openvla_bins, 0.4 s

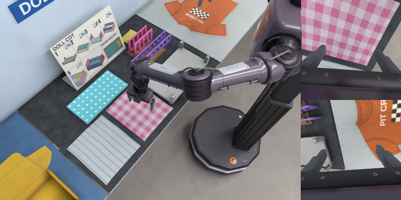R 327 -587 1481, -21 64 74, 65 -48 60, 110. L -47 17 1242, 0 51 86, 89 39 -23, 110. Base. Camera 1203, 0 -51 -86

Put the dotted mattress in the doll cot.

108 181 128 92 113 127 255 128 128 128 128 128 128 255 128 128 128
